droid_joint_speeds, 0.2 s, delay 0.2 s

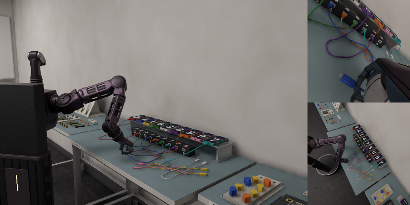R joints 133 55 101 132 -46 -69 -149, 83 -507 35, 0 0 -100, 50 -87 0, 0, tips 15 31 91, 16 44 92, 5 38 53, -8 35 48, -18 35 43. Torso joints 648. Base. Camera -1248 -878 569, 97 16 -17, 17 -99 1

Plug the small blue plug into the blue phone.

[0.12, -0.72, 0.21, 0.21, 0.42, 0.68, 0.57, 1.00, 0.000, 0.000, 0.000, 0.000, 0.000, 0.000, 0.000, 0.000, 0.000, 0.000, 0.000, 0.000, 0.000, 0.000, 0.000, -0.001, 0.000, 0.000, 0.00]
